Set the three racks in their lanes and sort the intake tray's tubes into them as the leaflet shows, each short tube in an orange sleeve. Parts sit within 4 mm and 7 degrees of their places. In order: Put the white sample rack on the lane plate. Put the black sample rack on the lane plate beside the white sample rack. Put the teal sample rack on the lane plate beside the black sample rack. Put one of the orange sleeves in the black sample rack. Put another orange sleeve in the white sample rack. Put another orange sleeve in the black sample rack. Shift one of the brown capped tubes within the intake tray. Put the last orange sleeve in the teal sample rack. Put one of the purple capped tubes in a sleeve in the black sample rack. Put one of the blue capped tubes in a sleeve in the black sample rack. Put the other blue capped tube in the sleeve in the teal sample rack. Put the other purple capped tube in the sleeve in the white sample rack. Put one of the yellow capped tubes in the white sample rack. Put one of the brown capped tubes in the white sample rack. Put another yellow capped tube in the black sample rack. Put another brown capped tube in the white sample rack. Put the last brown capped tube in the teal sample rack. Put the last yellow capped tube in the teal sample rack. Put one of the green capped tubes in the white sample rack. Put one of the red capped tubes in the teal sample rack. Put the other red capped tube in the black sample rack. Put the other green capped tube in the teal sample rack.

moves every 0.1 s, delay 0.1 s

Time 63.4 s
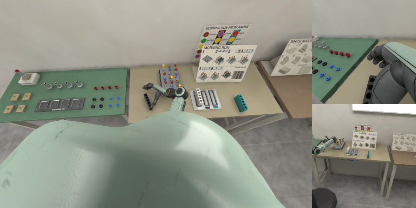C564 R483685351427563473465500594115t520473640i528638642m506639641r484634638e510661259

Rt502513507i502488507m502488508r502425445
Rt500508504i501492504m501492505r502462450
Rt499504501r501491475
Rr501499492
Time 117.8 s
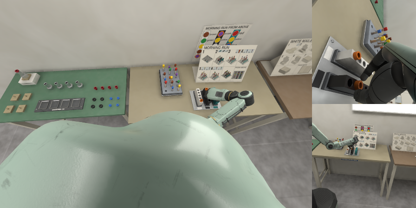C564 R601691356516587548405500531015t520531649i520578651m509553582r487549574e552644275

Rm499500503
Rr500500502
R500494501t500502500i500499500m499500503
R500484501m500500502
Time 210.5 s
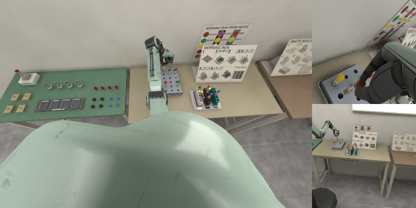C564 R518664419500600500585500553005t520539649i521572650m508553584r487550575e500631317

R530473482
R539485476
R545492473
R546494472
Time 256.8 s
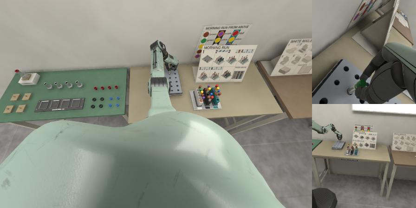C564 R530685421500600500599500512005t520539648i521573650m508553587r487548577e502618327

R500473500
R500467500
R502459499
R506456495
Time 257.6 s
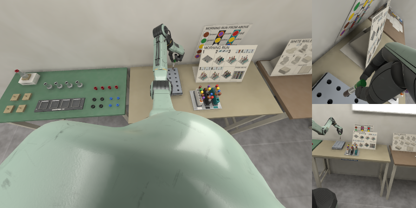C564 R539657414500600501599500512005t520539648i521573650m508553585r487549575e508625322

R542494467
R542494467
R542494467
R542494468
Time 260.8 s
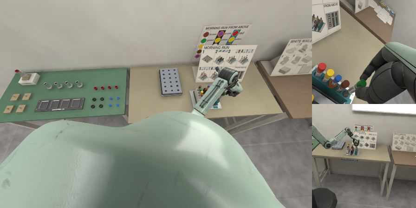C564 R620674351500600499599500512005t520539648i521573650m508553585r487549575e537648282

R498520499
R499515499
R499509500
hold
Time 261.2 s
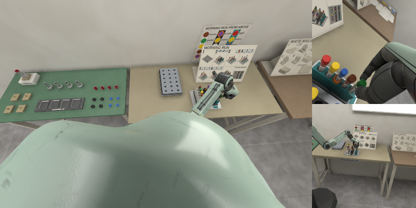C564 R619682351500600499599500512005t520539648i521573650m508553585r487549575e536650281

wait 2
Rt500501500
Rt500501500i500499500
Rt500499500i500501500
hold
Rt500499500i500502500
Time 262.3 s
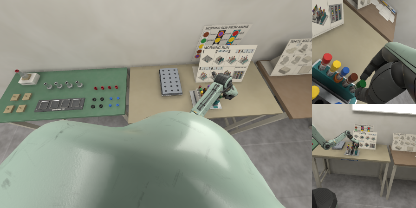C564 R619682351500600499599500512011t519535648i521577650m508553585r487549576e536650281

Rt500498500r500499504
R500495500i500501500m500500502
R500485500m500500502
R499473498500499500500
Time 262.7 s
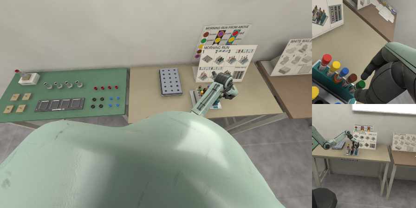C564 R619679351500600500599500512013t519534648i520579650m508553588r487548579e536649281

R496464496500497500500
R490461491500493501500
R483465485500488501500
R480472481500486500500
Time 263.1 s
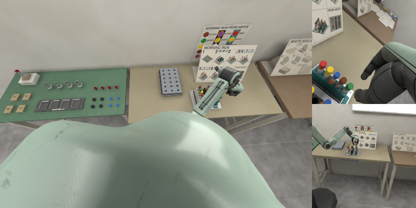C564 R616665348500600500598500520013t519534648i521579650m508553589r487548579e537649281

R479478480499485500500
R482483483499487501500
R487488488500491501500
R493493493500494501500
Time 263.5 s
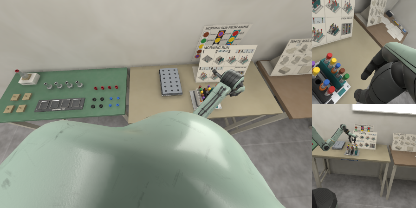C564 R608655340501600500592499539013t519534648i521579650m508553589r487548579e535652276

R497498497
hold
hold
hold
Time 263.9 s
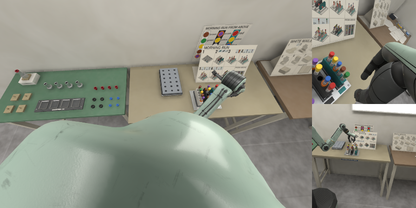C564 R606654339500600500591500542013t519534648i521579650m508553589r487548579e534652275

hold
hold
hold
hold
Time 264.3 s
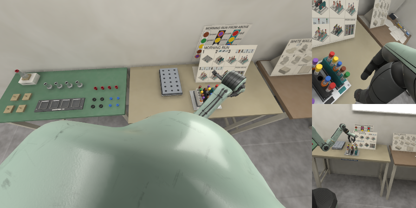C564 R606654339500600500591500542013t519534648i521579650m508553589r487548579e534652275

hold
hold
hold
hold
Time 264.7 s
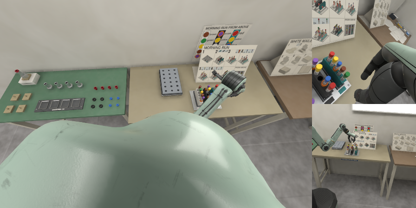C564 R606654339500600500591500542013t519534648i521579650m508553589r487548579e534652275

done
